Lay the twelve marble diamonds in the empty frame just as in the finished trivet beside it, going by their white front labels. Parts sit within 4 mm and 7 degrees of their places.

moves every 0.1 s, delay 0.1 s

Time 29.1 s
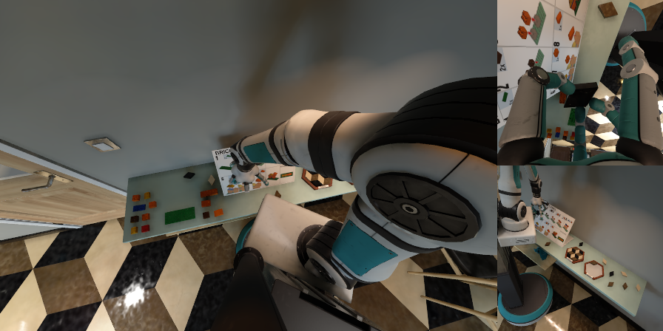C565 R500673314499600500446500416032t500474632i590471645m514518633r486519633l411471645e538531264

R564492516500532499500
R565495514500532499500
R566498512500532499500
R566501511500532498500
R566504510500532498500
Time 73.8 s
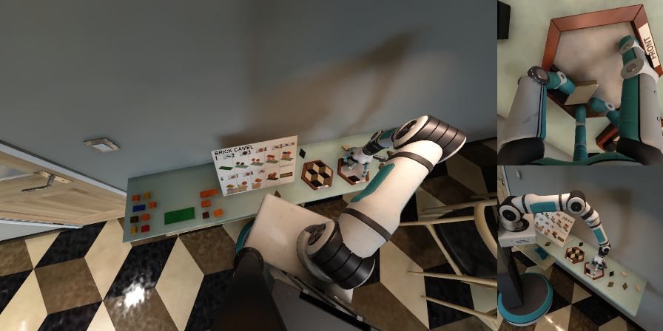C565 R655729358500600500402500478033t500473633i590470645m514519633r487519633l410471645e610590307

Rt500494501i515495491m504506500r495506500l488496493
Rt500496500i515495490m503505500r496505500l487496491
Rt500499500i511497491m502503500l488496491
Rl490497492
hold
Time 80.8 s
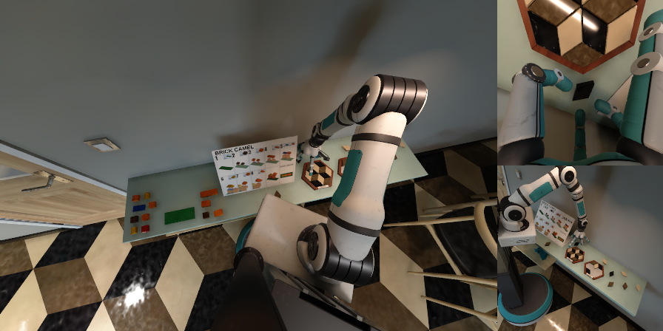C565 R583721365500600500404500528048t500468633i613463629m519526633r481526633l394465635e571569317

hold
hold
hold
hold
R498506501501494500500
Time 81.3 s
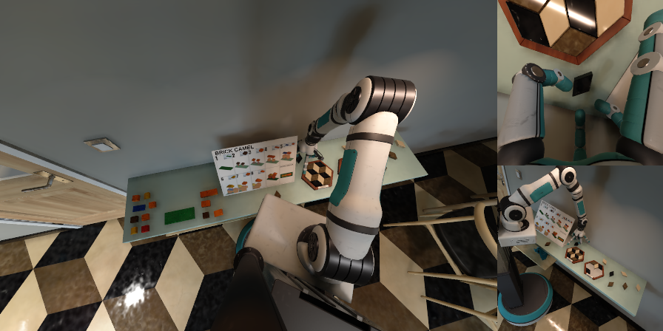C565 R580722368500600499408501538048t500468633i613463629m519526633r481526633l394465635e570571318

R496513502501489500500
R496518501500491500500
R499518500
R500516499
R501512498
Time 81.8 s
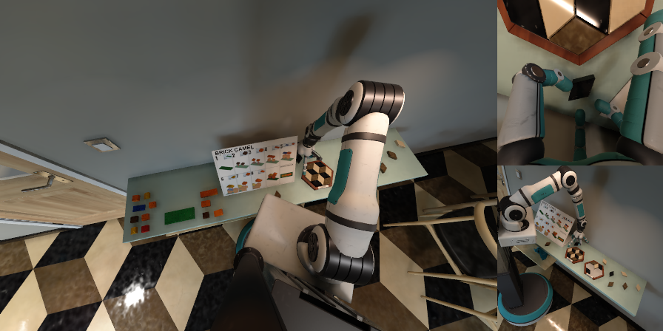C565 R579729369500600500404500527048t500468633i613463629m519526633r481526633l394465635e569576322

R500507499
R500504499
hold
hold
Rt500501500m499499500r501499500l493498494
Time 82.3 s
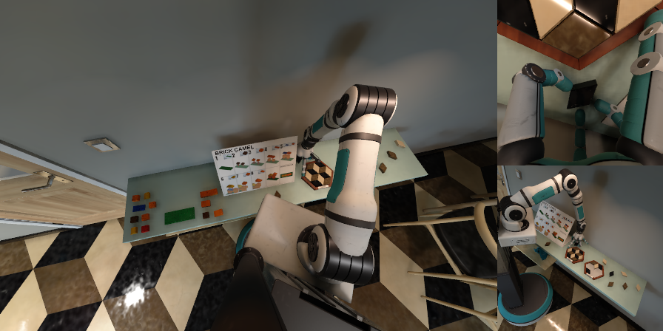C565 R579733369500600500404500528048t500468633i613463629m519526633r481526633l394465635e570580323

Rt500504500m497496500r503496500
hold
Rm497496500
Rm497495500r503495500
Rt500503500m497496500r503495500
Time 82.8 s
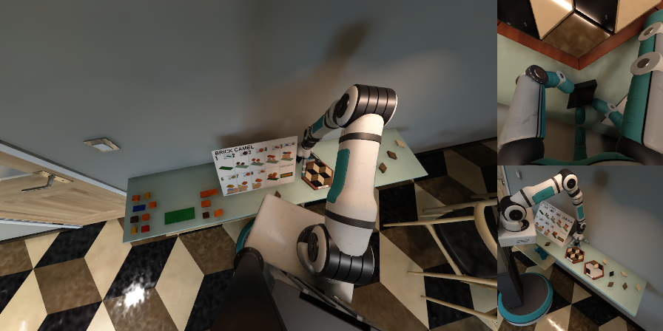C565 R579733369500600500404500528040t500472633i613463629m516522633r484523633l387464629e570580323

Rt500506500m497495500r503495500
Rm496495499r504495499
Rt500502498m498498498r502498498
Rt500503496i498501502m497497496r503496496l502500502
Ri497501503m498497497l503501503
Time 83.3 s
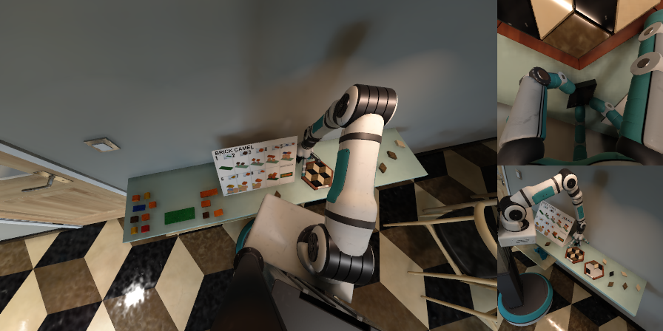C565 R579733369500600500404500528032t500474634i613463629m514519633r486519634l387463629e570579323

R501500499
Rt500505497i496502503l503501503
Ri496502504m497497498r503496497l503501503
hold
R500499499t500507496i494502505m497496497r504495496l503501502
R500493499501500501500i493502506r504494496l503501503
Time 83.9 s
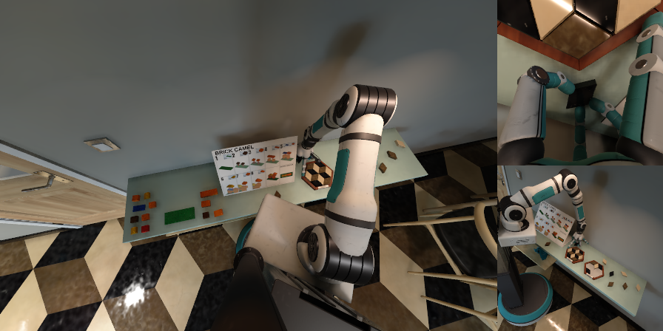C565 R579733369500600499404501528032t500474633i611464631m513518632r486519633l392465634e570580323

R501486499501501501500t500508496i493502506m496495497l504501503
R506479497501505500500i494502505r504493495l506502505
R512474495501510500500t500509495i495502504m496494496r505493495l506502504
R522475493501519500500
R531480491500526500500t500510494m496493495r506492494
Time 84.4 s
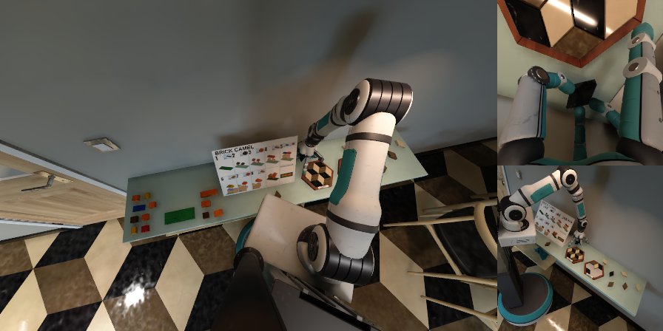C565 R582724368500600501407500538032t500474633i603467638m513519633r486519633l399467639e571573320

R539486489500529501500t500510493m495493495l503501502
R545490489500530501500t500511493m495492495r506491494l505501503
R547494487500530500500m495492494r506491493
R547496487500530500500t500512492r507490493
R547497487500530500500i499500501m494491493r507490492l502501501
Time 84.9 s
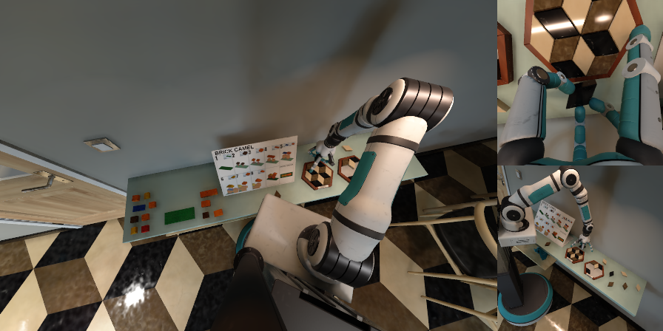C565 R604719362499600501441499581032t500474633i602467639m513518633r486519633l405469642e582569313

R548498486499530500500
R548500486499530500500t500513491r507489492l503501501
R548500487500530500500
R547501488500530499500l503501501
R544502488500529500500l503501501
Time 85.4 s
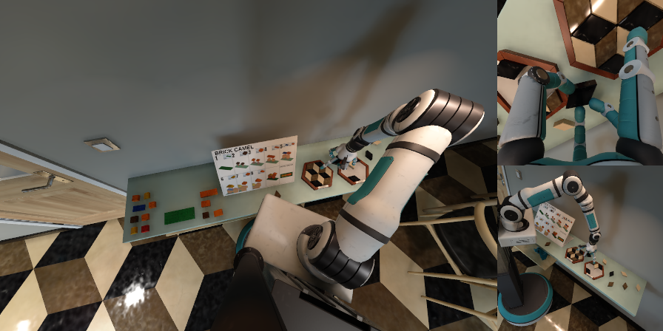C565 R630718356499600501493499600032t500474633i600468640m513519633r486519633l408470644e596571308

R540502489500529500500
R535502490500528500500
R528502492500522499500
R520502494500515499500
R511500496500508500500
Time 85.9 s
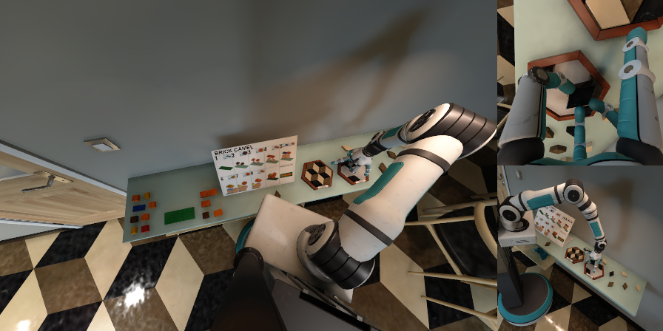C565 R648720351499600501540499592032t500474633i599468640m513519633r486519633l411471645e606577304

hold
hold
R499499499500500499500
hold
hold
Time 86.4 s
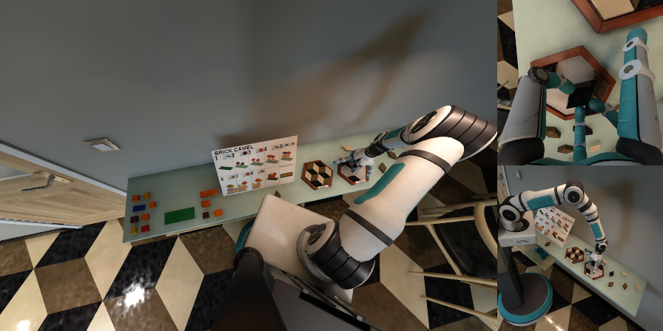C565 R650721350500600501545499590032t500474633i599468640m513519633r486519633l411471645e608578303

R499503500
R498508500499501500500
R498511500
R499512499
R500511499i500500499m495490494
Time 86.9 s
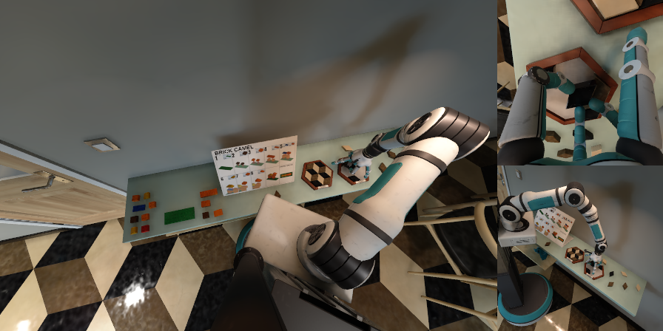C565 R650724351500600500545500589032t500474633i599468640m513519633r486519633l411471645e608580304

R500510499
R500507499
R499506499
R499503501
R499500503t500510493i504499498m496493495r505492494
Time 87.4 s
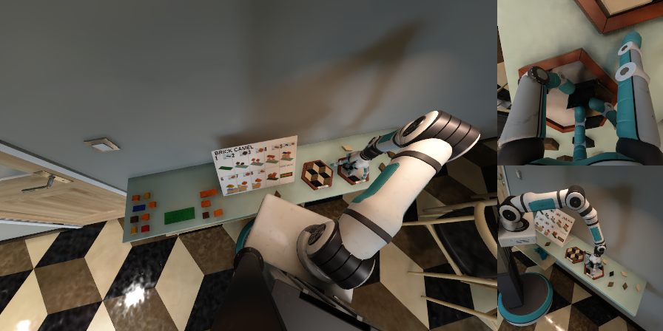C565 R650729351500600500545500589032t500474633i595469643m513518633r486519633l411471645e609584305

R500499503t500504498i502499499m499497498r502497498
Rt500499500i501500500m500501500r500501500
hold
Rt500499500m501501500r499501500
Rt500497500i505498497m503504500r497503500l493498497
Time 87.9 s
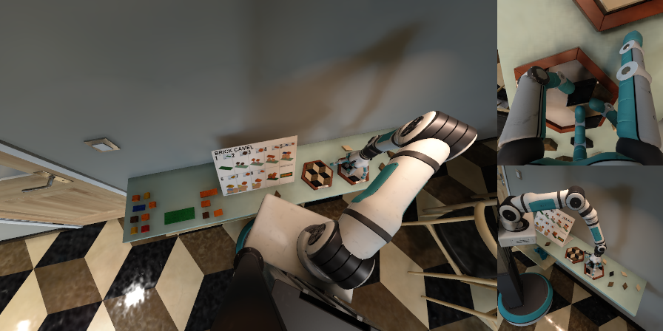C565 R650730352500600500545500589033t500473633i595469643m513519633r486519633l411471645e609585306

Rt500495500i506498496m505506500r496506500l488496493
Rt500494501i510496492m505507500r496506500l483495490
Rt500497500i513496490l485495490
Rm502502500l488496491
Ri508497493l493498494
